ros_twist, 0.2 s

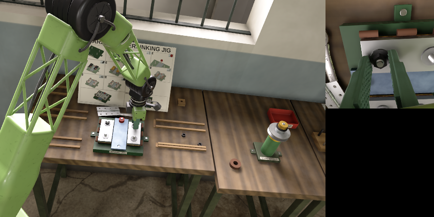R 696 60 43, 0 0 -100, -57 -82 0, 25. Base. Camera 17 -529 1003, 60 42 -68, 67 -73 15

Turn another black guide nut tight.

twist: {linear: {x: 0.000, y: 0.000, z: 0.000}, angular: {x: 0.00, y: 0.00, z: 1.52}}
gripper: {position: 0.025}
cmd_vel: {linear: {x: 0.000, y: 0.000}, angular: {z: 0.00}}
